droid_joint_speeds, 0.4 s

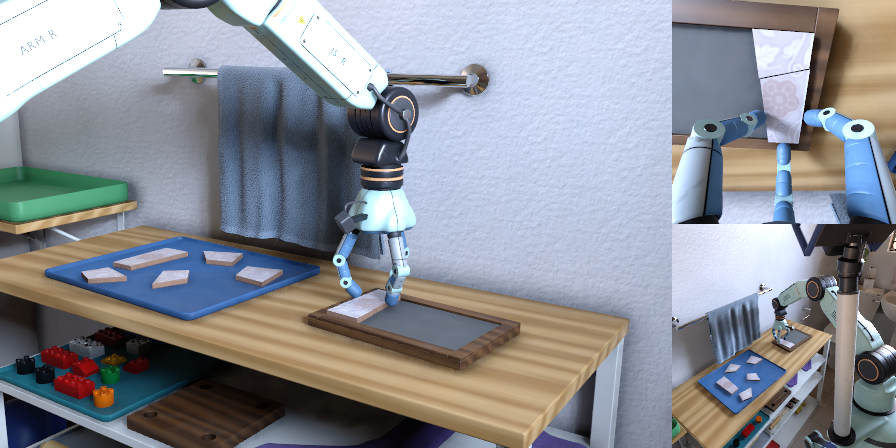R joints -7 43 73 -2 53 -76, 584 74 33, 1 0 -100, 11 99 0, 47, tips 0 -32 146, 29 18 146, -25 14 145. Torso joints 174. Base. Camera -7 -793 369, 50 84 -22, 86 -51 1

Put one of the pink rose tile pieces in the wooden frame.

[0.00, -0.05, 0.10, 0.00, -0.05, 0.01, 0.66, 0.000, -0.002, 0.000, -0.003, -0.001, 0.000, -0.005, 0.002, 0.000, 0.000, 0.000, 0.000, 0.000]
